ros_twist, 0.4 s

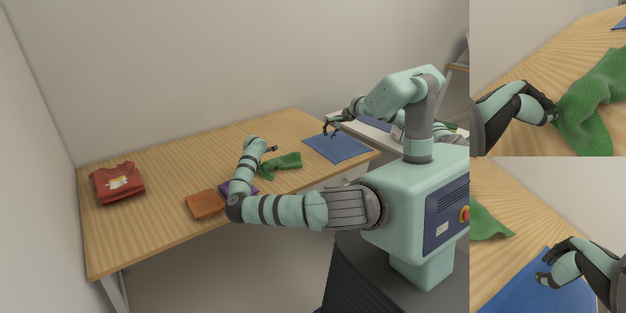R 596 -228 880, -3 23 -97, 99 13 0, 23, tips 13 24 103, 18 58 105, 3 60 105. L 643 142 815, -4 -26 -97, -99 14 0, 0, tips 14 -31 105, 18 -44 106, 4 -43 104. Base. Camera -200 691 1523, 74 -38 -55, -48 -88 -4

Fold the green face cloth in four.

right_twist: {linear: {x: 0.005, y: 0.107, z: -0.045}, angular: {x: 0.07, y: 0.01, z: 0.10}}
right_gripper: {position: 0.030}
right_thumb: {thumb_x: 0.000, thumb_y: 0.000, thumb_z: 0.000}
right_index: {index_x: 0.000, index_y: 0.000, index_z: 0.000}
right_middle: {middle_x: 0.000, middle_y: 0.000, middle_z: 0.000}
left_twist: {linear: {x: 0.000, y: 0.000, z: 0.000}, angular: {x: 0.00, y: 0.00, z: 0.00}}
left_gripper: {position: 0.000}
left_thumb: {thumb_x: 0.000, thumb_y: 0.000, thumb_z: 0.000}
left_index: {index_x: 0.000, index_y: 0.000, index_z: 0.000}
left_middle: {middle_x: 0.000, middle_y: 0.000, middle_z: 0.000}
cmd_vel: {linear: {x: 0.000, y: 0.000}, angular: {z: 0.000}}
